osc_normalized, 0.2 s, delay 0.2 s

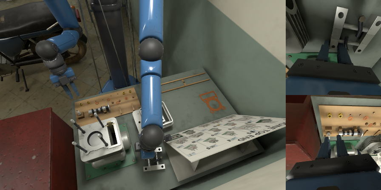R 368 -198 119, 39 16 -91, -38 92 0, 21. L 661 99 14, 0 -13 -99, 100 -3 0, 27. Base. Camera 803 72 714, -54 9 -84, 15 99 1

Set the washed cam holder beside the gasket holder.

[0.000, 0.000, 0.000, 0.000, 0.000, 0.000, 0.56, 0.000, 0.000, 0.000, 0.000, 0.000, 0.000, 1.00, 0.000, 0.000, 0.000]
